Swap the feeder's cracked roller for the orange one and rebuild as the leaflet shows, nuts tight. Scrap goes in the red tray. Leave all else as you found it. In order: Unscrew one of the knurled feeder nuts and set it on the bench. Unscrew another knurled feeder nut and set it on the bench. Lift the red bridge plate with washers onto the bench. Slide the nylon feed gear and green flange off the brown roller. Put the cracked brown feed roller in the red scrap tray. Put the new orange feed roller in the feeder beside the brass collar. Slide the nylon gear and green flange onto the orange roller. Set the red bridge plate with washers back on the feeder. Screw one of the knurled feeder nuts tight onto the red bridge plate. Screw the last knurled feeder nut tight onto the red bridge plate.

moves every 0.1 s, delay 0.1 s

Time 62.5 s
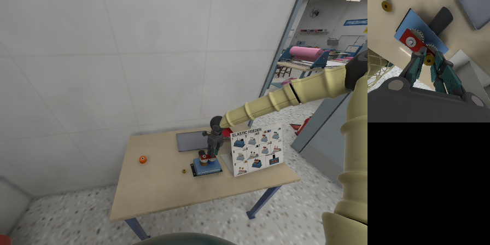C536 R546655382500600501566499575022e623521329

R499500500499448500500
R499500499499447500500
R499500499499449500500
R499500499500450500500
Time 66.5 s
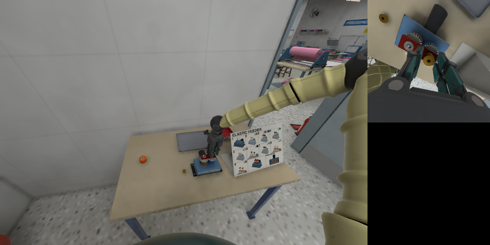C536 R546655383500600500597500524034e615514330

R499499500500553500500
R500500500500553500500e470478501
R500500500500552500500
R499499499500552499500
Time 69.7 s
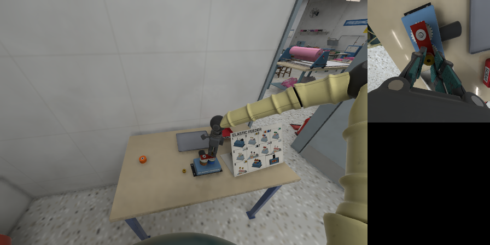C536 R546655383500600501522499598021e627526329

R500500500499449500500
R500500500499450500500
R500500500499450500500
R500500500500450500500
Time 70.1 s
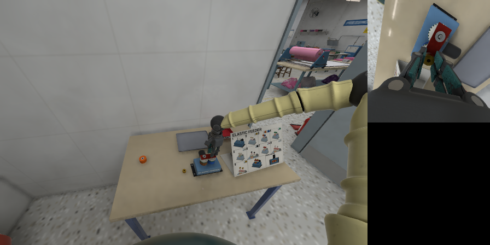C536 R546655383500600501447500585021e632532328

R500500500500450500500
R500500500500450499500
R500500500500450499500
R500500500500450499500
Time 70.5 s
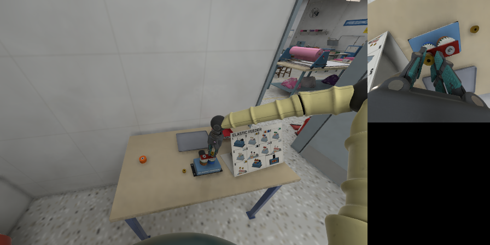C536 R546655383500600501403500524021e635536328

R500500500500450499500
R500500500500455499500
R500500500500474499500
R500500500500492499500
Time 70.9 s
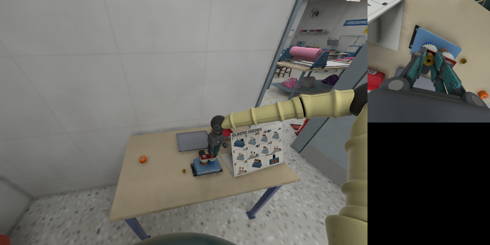C536 R546655383499600501410500457021e636538328

hold
hold
R500500500500500500512
hold
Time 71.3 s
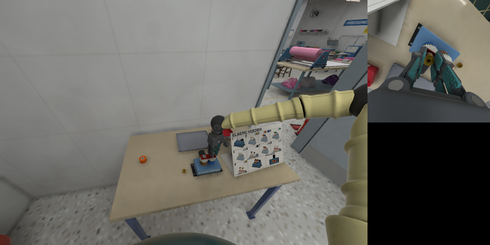C536 R546655383500600500411500454022e637538328

hold
R499499499500500499500
R499499499500505499500
R499500500500523500500
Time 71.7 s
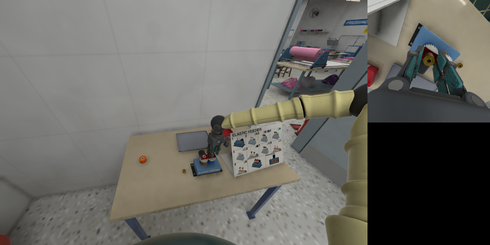C536 R546655382500600500411500455034e636538328

R499500500500541500500
R499500500500549500500
R499499500500550500500
R500499500500550500500
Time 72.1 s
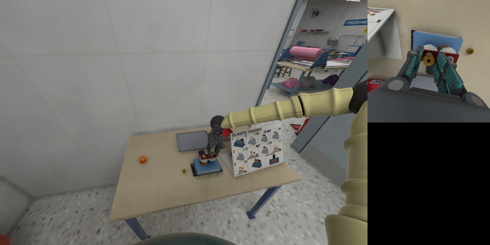C536 R546655382500600500401500515034e634535328

R500499500501550500500
R499500500501550500500
R499500499500550500500
R499499500500550500500
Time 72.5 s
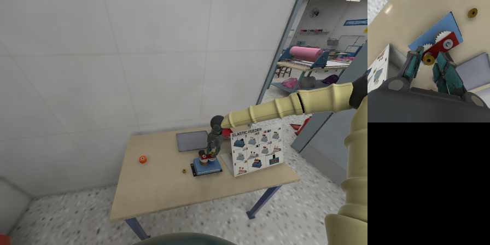C536 R546655383500600501439500580034e631531329

R500500500500550500500
R500500500500550501500
R500499500500551500500
R500499500500552500500
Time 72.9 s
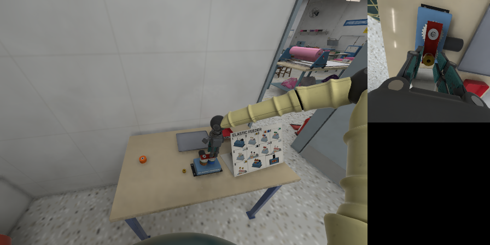C536 R546655383500600500512500599034e627526329

R499500499500553500500
R499500499500553500500
R499499500501552500500e482482501
R499499500501552500500
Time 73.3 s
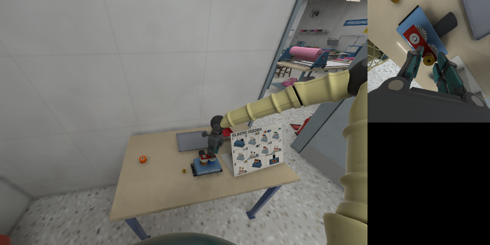C536 R546655383500600500580500560034e621519329

R499499500500553500500
R500500500500552500500
R500500500500552500500e476479501
R500499499500553500500
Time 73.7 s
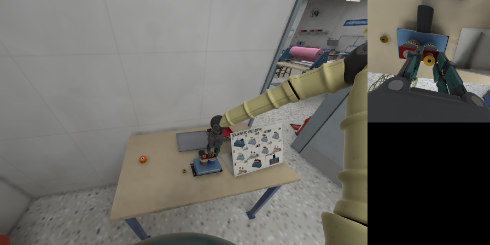C536 R546655383500600501599500484034e612511330

R499499500500553500500
R499499500500552500500
R500500500500552500500e464479501
R500500500500552500500
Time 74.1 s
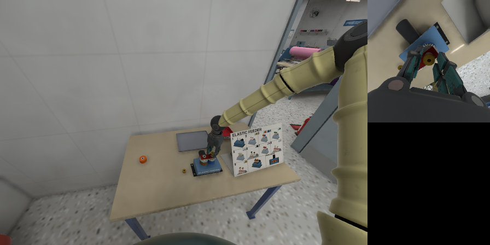C536 R546655383500600501556501417034e598502330

R499499499500552500500
R499499500500538499500
R500499500500517499478
hold
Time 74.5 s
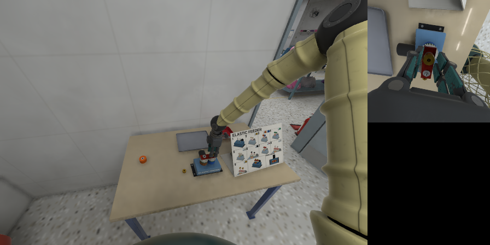C536 R546655383500600501496501400033e587497330

hold
hold
hold
R501500500499485500500
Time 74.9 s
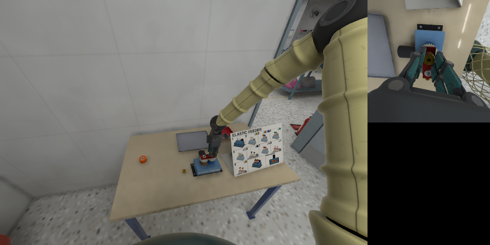C536 R546655383500600501494501400024e586497330

R500500500499464500500
R501500500500451500500
R501500500500447501500e537521500
R500500500499447501500
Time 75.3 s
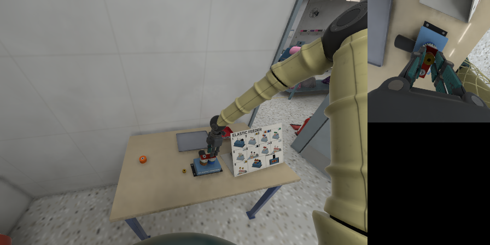C536 R546655383501600501548500412024e600503330

R500500501500447500500
R500500501500447500500
R500500501500447500500
R500500501500447500500
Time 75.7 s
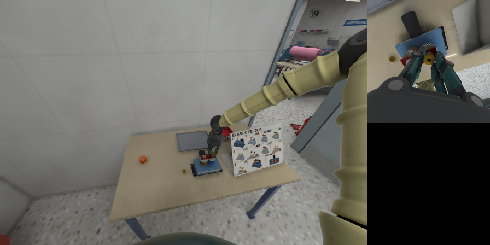C536 R546654382500600500597500474024e613512330

R500500501500447500500
R499500501500447500500
R499500501499447500500
R499500501499447500500
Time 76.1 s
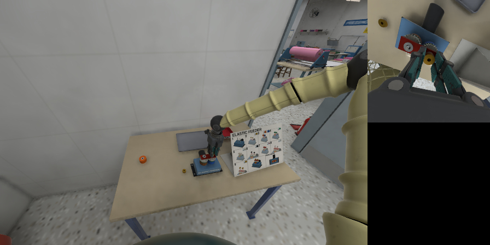C536 R546654382500600500586499552024e622521329

R499500501500447501500
R499500501500448501500
R498500501500449501500
R498500501500450500500
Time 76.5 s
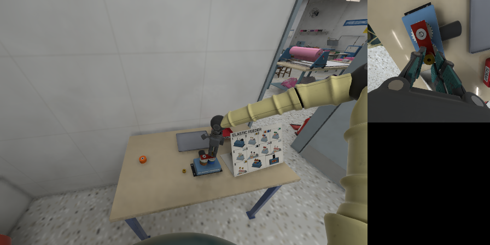C536 R546654383500600501523499597024e628527329

R498500500500450500500
R498500500499450500500
R498500500499450500500
R498500499499450500500
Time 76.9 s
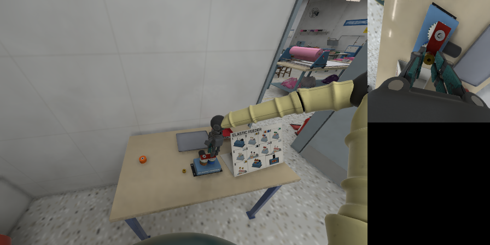C536 R546654383501600501449500586024e632532328

R498500499499450500500
R498499499499450500500
R499499499499449500500
R499499499499450500500
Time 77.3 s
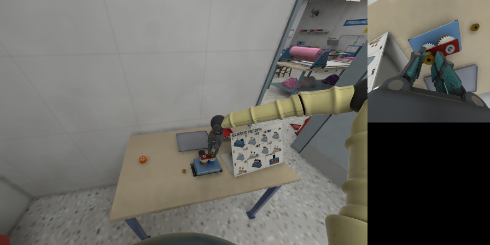C536 R546654383500600501403500526024e635536327

R499498499500450500500
R499499499500453499500
R499500499500471499500
hold
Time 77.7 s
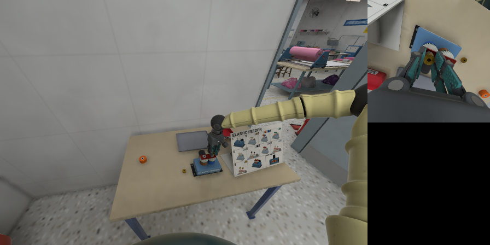C536 R546654383500600501410500457024e636539328

R500499499
hold
R500498499
R500493499
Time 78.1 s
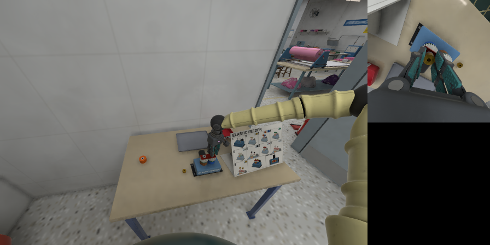C536 R546654383500600501411501454024e637538327

R500488498499501500500
R496487494500507500500
R491489490500515500500e495487498
R485493483500527500500e479467501
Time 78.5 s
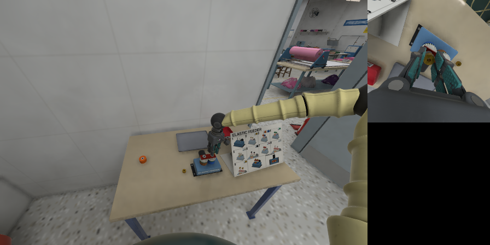C536 R545649381500600501408500461024e636535326

R480496477500537500500e470459503
R478499473500541500500e473469504
R477504471500541500500
R479508472500540501500
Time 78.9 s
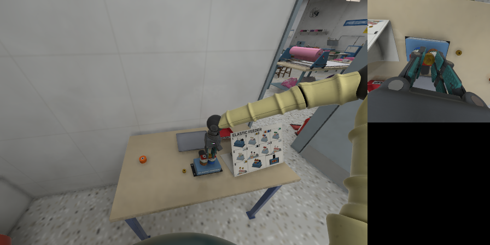C536 R537649371500600501401500516024e624521328

R479511474499540501500
R479513474499539500500
R481518476500538500500
R483522479500538501500
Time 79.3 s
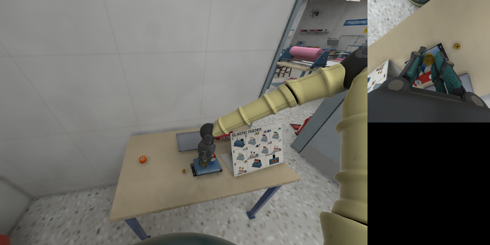C536 R528654359501600500428500569024e612517334

R485524482500538501500
R488528485500538500500
R490531487500539500500
R492533490500539501500
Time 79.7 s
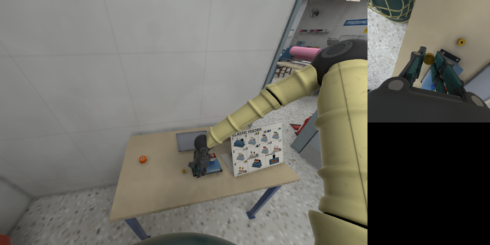C536 R522666352501600500478500598024e599519342

R494535493501539501500e472514518
R496534495501536500500e473516518
R498530497500527500500e485521515
R499525498500518500500e494522512
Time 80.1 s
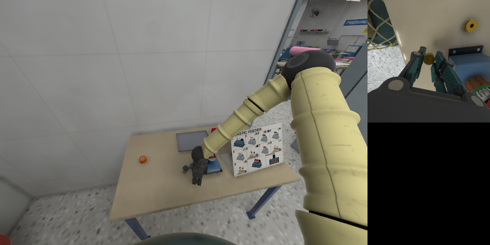C536 R519682349500600500532500595024e589528349

R501518499e497517508
R500512500500502500500e498511505
R499507500e499507503
R499505499e499504502
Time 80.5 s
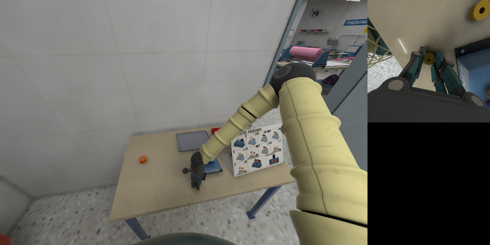C536 R519689349500600500543500590024e588534352

Re499502501
hold
hold
R500500500
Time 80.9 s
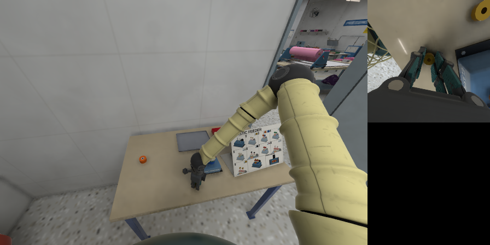C536 R519690349500600500543500590024e588534352

hold
hold
hold
R500500500500500500510
R500500500500500500509
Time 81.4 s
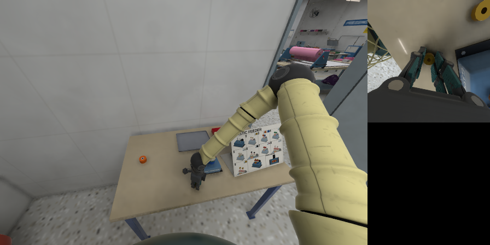C536 R519690349500600500543500590024e588534352

hold
hold
R500499500
R500493499
R501485499500500500515
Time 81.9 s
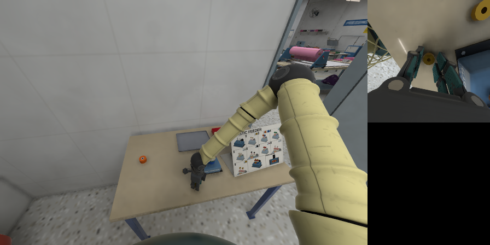C536 R519689349500600500543500590033e588533352

R502471501500497500500
R503459505501493500500
R506451511500489500500
R510449517499485500500e531469471
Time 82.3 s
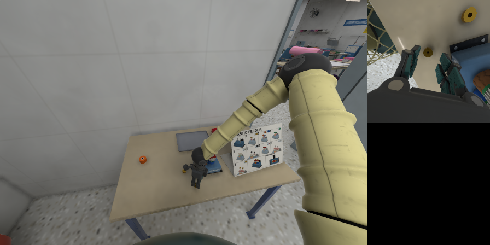C536 R521675350500600501536499593048e594519343

R515451525500483500500e539479471
R519456532500483500500e541488473
R523462538499483499500e539497478
R524469541500483499500
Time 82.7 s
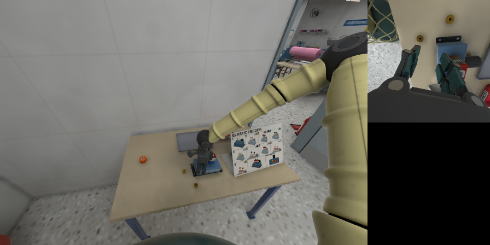C536 R528654362499600501512499599048e611513332

R524481541500483500500
R523492538500484500500
R517508528500487499500
R509521516500491499500
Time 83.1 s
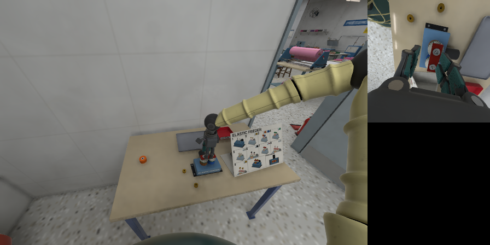C536 R538647379499600500487500599048e621519329

R503525507
R501523502
R500518500
R500513499
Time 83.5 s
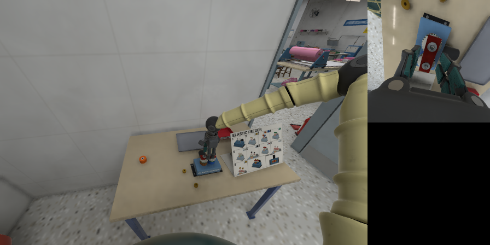C536 R540658381500600500482500598048e620525334

R499506500
R499501500501500500467
hold
R500499499500500500500
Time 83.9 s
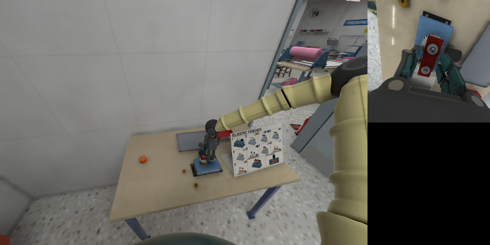C536 R540660381500600501482499598045e619525334

hold
R500500500
hold
hold
